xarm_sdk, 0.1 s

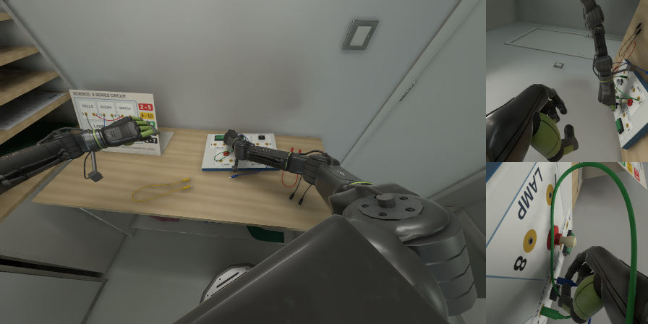R 666 -323 57, 51 -67 -53, 81 58 4, 0, tips 17 35 106, 19 57 108, 6 45 65, -10 43 57, -22 41 52. L 632 19 260, 45 -70 -56, 48 72 -50, 10, tips 18 -29 106, 18 -65 107, 7 -43 74, -10 -40 67, -21 -39 60. Base. Head -29 50. Camera 91 -38 641, 56 -31 -77, -49 -87 0
right.set_servo_cartesian([666.1, -323.3, 56.8, 175.3, 57.6, 121.6])
right.set_gripper_position(3)
right.move_thumb(17.4, 35.2, 106.3)
right.move_index(18.7, 56.7, 108.3)
right.move_middle(6.5, 44.5, 65.0)
right.move_ring(-10.0, 42.6, 57.3)
right.move_little(-21.6, 41.0, 51.9)
left.set_servo_cartesian([631.5, 18.9, 260.4, -138.0, 41.2, 176.8])
left.set_gripper_position(85)
left.move_thumb(17.7, -29.5, 106.4)
left.move_index(18.0, -64.8, 107.5)
left.move_middle(6.6, -43.2, 74.2)
left.move_ring(-9.9, -40.3, 66.5)
left.move_little(-21.0, -39.1, 59.9)
base.move(0.0, 0.0, 0.0)
head.move(-29.3, 50.1)

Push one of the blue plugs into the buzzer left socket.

right.set_servo_cartesian([666.1, -323.3, 56.1, 175.3, 57.6, 121.6])
right.set_gripper_position(0)
right.move_thumb(18.2, 39.5, 104.4)
right.move_index(19.4, 52.7, 106.2)
right.move_middle(6.5, 44.5, 65.1)
right.move_ring(-10.1, 43.0, 56.6)
right.move_little(-21.4, 41.8, 51.3)
left.set_servo_cartesian([631.6, 18.6, 260.2, -138.0, 41.2, 176.8])
left.set_gripper_position(89)
left.move_thumb(17.8, -28.9, 106.3)
left.move_index(18.0, -64.9, 107.6)
left.move_middle(6.6, -43.2, 74.3)
left.move_little(-20.7, -39.1, 60.0)
head.move(-29.3, 50.0)
